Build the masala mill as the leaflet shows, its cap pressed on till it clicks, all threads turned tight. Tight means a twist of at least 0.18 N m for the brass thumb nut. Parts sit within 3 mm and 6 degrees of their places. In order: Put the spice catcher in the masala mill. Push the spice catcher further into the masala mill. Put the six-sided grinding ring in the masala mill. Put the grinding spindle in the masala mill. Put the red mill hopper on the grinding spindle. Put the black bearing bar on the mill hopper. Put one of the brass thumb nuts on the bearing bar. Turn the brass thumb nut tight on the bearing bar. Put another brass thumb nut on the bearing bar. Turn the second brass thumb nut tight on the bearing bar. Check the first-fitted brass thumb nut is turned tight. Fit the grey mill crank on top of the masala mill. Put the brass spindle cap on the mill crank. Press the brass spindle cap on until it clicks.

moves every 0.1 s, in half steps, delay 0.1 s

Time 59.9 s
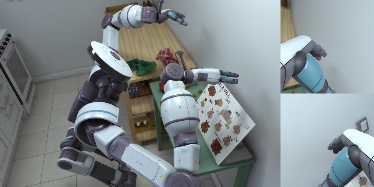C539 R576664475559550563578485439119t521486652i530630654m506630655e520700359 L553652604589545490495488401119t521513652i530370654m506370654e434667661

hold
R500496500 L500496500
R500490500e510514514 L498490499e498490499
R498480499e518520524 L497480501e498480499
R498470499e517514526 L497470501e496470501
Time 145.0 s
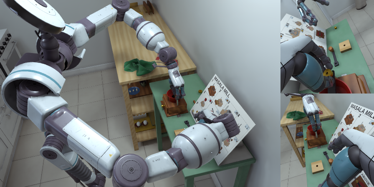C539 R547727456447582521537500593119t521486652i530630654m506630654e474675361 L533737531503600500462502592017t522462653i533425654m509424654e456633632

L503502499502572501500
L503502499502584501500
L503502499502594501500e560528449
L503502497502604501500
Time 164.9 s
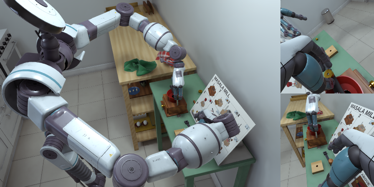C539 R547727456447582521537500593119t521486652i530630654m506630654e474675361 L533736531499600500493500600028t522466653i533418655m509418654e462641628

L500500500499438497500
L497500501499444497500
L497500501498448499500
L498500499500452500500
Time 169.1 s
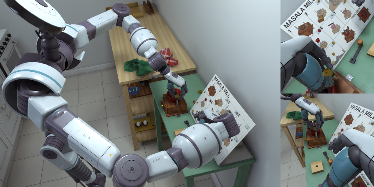C539 R547727456447582521537500593119t521486652i530630654m506630654e474675361 L533738531499600501406499535017t521461653i534424655m508423654e455642634

L500500500498558499500
L502500501499552502500
L503500499499550502500
L503500499499546502500
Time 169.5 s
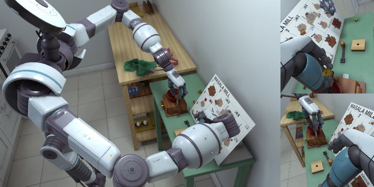C539 R547727456447582521537500593119t521486652i530630654m506630654e474675361 L533738531500600500429500571017t521461653i534424655m508423654e455634634

L503500499500546500500e508514494
L501500498500550500500
L501500498499556502500e505552497
L501500498499564502500e512562489
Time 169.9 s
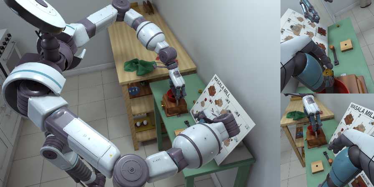C539 R547727456447582521537500593119t521486652i530630654m506630654e474675361 L533738531500600500456500590017t522462653i534424655m508424654e457634632

L501500498499572502500
L501502498497584501500
L499502496499594502500e560530449
L499502496499604502500
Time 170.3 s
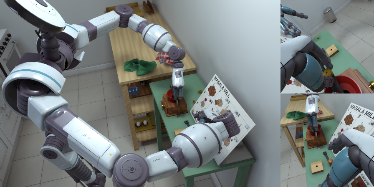C539 R547727456447582521537500593119t521486652i530630654m506630654e474675361 L533737532500600499504501600017t522462653i534424655m508424653e461645628

L499502496501610503500e581512423
L499500496501612503500
L499500496502612501500t499486496m500503499e575500412
L499500497502612501500
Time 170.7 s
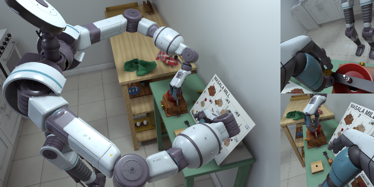C539 R547727456447582521537500593119t521486652i530630654m506630654e474675361 L533738532500600498570501571017t522462653i534424655m508424653e476648615

L499498497504612501500e564478415
L497500497506610502500e556470421
L497500497506608500500
L497500497504592499500e529482453
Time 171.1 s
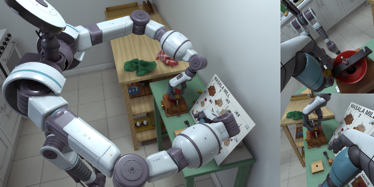C539 R547727456447582521537500593119t521486652i530630654m506630654e474675361 L533738531500600498600500502017t522462653i534424655m508424654e487645600

L496500499504572499500
L499500502504540499500t498486496i498511497
L501500504503516499500t498487496i499512496m500502499
hold
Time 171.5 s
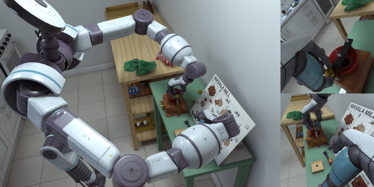C539 R547727455447582521537500593119t521486652i530630654m506630654e474675361 L533738530499600499588500453018t521461653i533420656m508427653e492642593

Lt503487496
Li499511497
L503498505t503492498i500508498m500497501
L501496503t502500500i500502499m501493502
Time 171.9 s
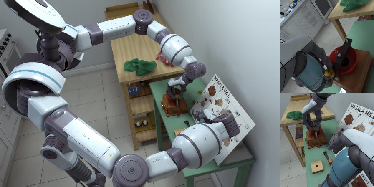C539 R547727456447582521537500593119t521486652i530630654m506630654e474675361 L532738530499600498588500453017t519461653i533420656m508428652e492642593

L499490502t502505501i500498499m501490503
L500482500i500498499
L500472500t501504500
L500470500m500499500
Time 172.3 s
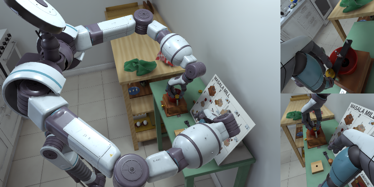C539 R547727456447582521537500593119t521486652i530630654m506630654e474675361 L533736530499600499588500452026t521465653i533419655m509419655e491641593

L500478500t500501500
hold
Lt500499500
hold
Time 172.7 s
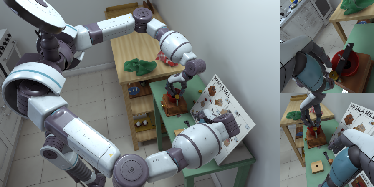C539 R547727456447582521537500593119t521486652i530630654m506630654e474675361 L532732530500600499588500452029t521467653i533418655m509418655e491640594

hold
hold
L500498500
hold
hold
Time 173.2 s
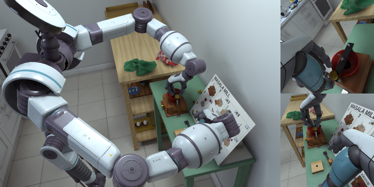C539 R547727456447582521537500593119t521486652i530630654m506630654e474675361 L532732530500600499588500452028t521466653i533418655m509418655e491640594

hold
L503500505e503492499
L503500509
hold
L501498503500496500500
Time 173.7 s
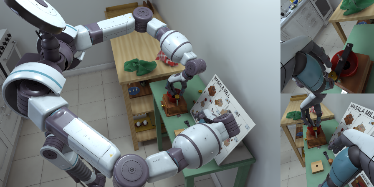C539 R547727456447582521537500593119t521486652i530630654m506630654e474676361 L533732531500600499588500452028t521466653i533418655m509418655e491639594

L500500500500476500500
L500504500500448500500
L500506500500420500500e480518529
L500506500497402501500
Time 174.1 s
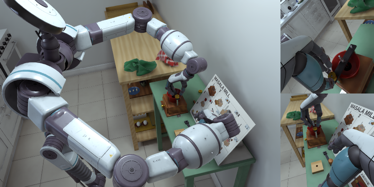C539 R547727456447582521537500593119t521486652i530630654m506630654e474675361 L533732531500600500595500468028t521466653i533418655m509418655e490640596

L501502503498394499500e461514559
L499506504497392501500e451512569
L500504500498390499500
L500502500498390499500e433504582
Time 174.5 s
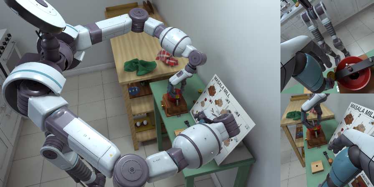C539 R547727456447582521537500593119t521486652i530630654m506630654e474676361 L533733531500600500593500537028t521466653i533418655m509418655e483643606

L497506501498390499500
L499504502496392499500e423494581
L500502500496396499500
L500502500497400497500e428478563
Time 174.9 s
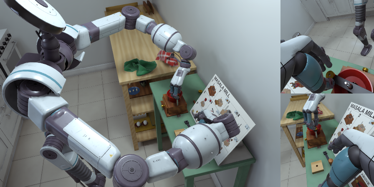C539 R547727456447582521537500593119t521486652i530630654m506630654e474676361 L533734531499600501541500591028t521466653i533418655m509418655e470643621

L496504499497412497500
L498502499497426497500e456470534
L499502497499436497500
L500502500499442497500
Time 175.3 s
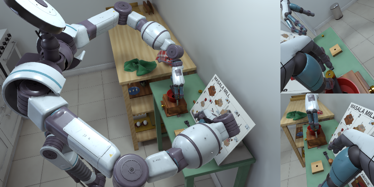C539 R547727456447582521537500593119t521486652i530630654m506630654e474675361 L533734531499600500480500598028t521466653i533418655m509418655e458639631

L498502499499446497500
L498502499499450497500
L499500497499452497500
L498502499500452500500
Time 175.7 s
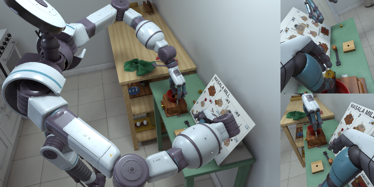C539 R547727456447582521537500593119t521486652i530630654m506630654e474675361 L533735531499600499444500583028t521466653i533418655m509418655e455633633

L498502499500450500500
L499502497500444500500
L501502498501440498500
L500502500501436498500
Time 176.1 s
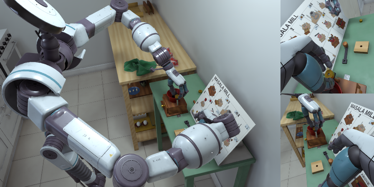C539 R547727456447582521537500593119t521486652i530630654m506630654e474675361 L533735531499600499419500558028t521466653i533418655m509418655e453637635

L500502500501426498500e519534487
L501504498500416500500
L501504496500406500500e558530455
L501502498502398501500
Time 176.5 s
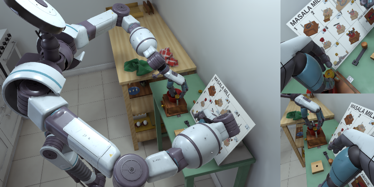C539 R547727456447582521537500593119t521486652i530630654m506630654e474675361 L533736531499600498401500511028t521466653i533418655m509418655e456644633

L501502498504392499500e584530426
L498508499504392501500
L499508497504404501500e573532420
L497508497503420503500e557530432
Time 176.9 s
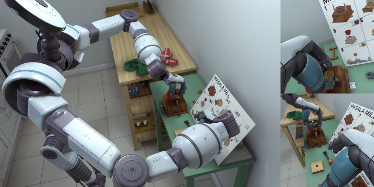C539 R547727456447582521537500593119t521486652i530630654m506630654e474675361 L533736532501600497419499442028t521466653i533418655m509418655e470650620

L497504497503448503500
hold
hold
L499500502502500501500
